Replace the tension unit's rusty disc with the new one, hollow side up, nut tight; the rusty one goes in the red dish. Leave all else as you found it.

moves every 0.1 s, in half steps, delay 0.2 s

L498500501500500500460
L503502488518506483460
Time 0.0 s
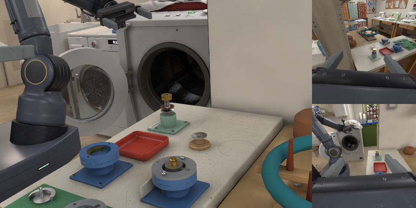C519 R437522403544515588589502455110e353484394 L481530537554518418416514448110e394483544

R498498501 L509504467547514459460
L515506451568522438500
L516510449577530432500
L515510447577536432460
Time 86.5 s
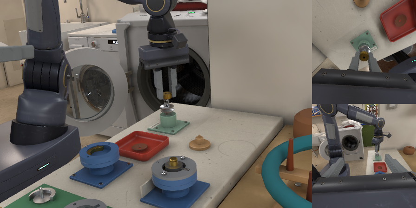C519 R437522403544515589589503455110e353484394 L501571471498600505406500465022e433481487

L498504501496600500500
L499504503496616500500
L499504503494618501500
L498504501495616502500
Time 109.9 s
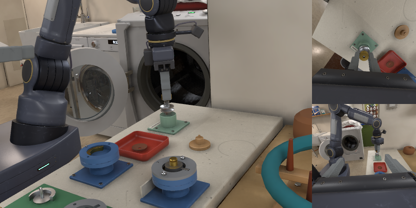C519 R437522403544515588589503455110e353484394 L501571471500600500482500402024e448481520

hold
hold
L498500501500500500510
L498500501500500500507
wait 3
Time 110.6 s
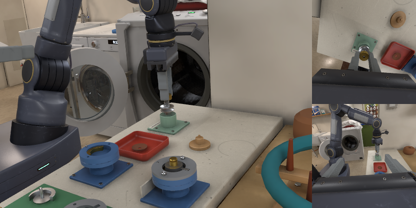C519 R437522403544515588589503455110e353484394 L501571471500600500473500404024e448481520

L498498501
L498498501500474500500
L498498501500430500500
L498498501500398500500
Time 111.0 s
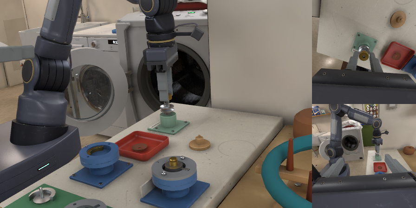C519 R437522403544515588589503455110e353484394 L501571471500600500480500402031e448481520

L501498502498390501500
L501498502498388501500
L498500501500390500500
L498500501500390500500e491496484
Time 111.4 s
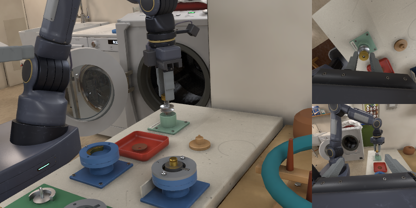C519 R437522403544515588589503455110e353484394 L501571471500600500557500418031e447481519

L498498501498386501500
L498498501498388501500
L499500503500388500500
L498500501500390500500
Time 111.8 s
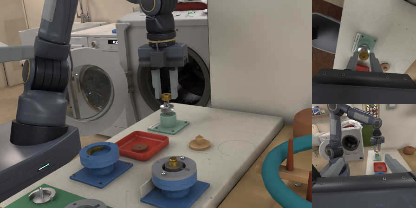C519 R437522403544515589589503455110e353484394 L501571471500600500599500489031e445480516

L498498501498388501500
L498498501498388501500
L498500501500386500500e490496478
L498500501500388500500
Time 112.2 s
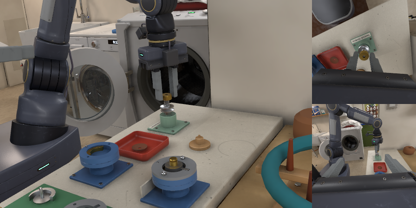C519 R437522403544515588589503455110e353484394 L501571471500600500574500567031e444479514

L498498501498390501500
L499498503498388501500
L498498501498388501500
L498500501498390501500e488498473
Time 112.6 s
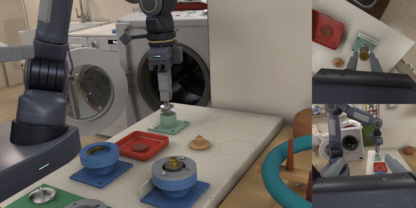C519 R437522403544515588589503455110e353484394 L501571471500600500498500600031e441479510

L499500503498388501500
L498498501500388500500
L498498501500390500500
L498500501498390501500
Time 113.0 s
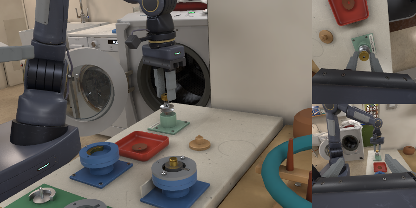C519 R437522403544515588589503455110e353484394 L501571471500600500423500564031e438478504

L499500503498390501500e482502456
L499500503500414500500
L498498501500458500500
hold
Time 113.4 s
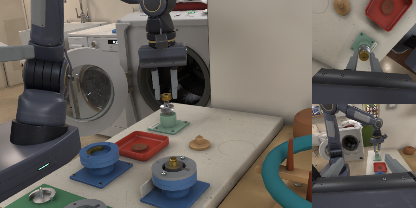C519 R437522403544515589589502455110e353484394 L501571471500600500400500493031e435478496

hold
hold
L498500501500500500469
hold
hold
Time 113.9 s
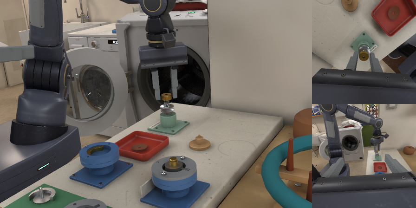C519 R437522403544515588589503455110e353484394 L501571471500600500401500489031e434479496

L501498502
hold
hold
L498498501500528500500
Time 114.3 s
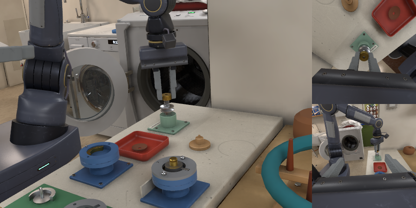C519 R437522403544515588589503455110e353484394 L501571471500600500401500489022e434479495

L498498501500574500500
L498498501500606500500
L499498503500616500500
L499498503500618500500
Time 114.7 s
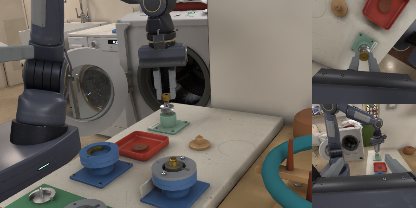C519 R437522403544515588589503455110e353484394 L501572471500600500407500536022e437478501

L499498503501618497500
L498498501501618497500
L500498500500618500500
L500498500500614500500
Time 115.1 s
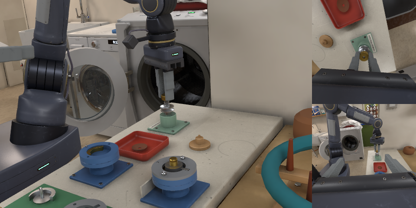C519 R437522403544515588589503455110e353484394 L501572471500600500470500595022e441478508

L500498500499616498500
L500498500501616497500
L500498500501620497500
L500498500501616497500
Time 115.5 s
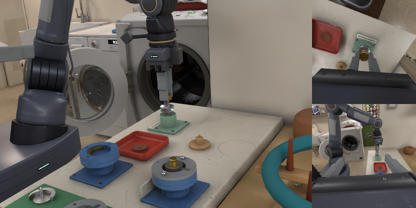C519 R437522403544515588589503455110e353484394 L501572471499600500555500584022e443479513

L500498500501618497500
L500498500501618497500
L499498498501616497500
L499498498499618498500e502502505
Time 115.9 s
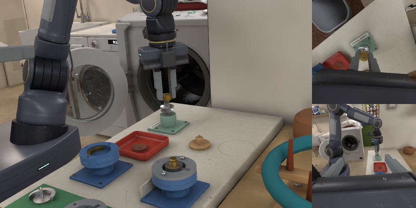C519 R437522403544515588589503455110e353484394 L501572472499600500599501510022e446480516

L499498498499616498500
L497498499499618498500
L497498499499616498500
L497498499501618497500
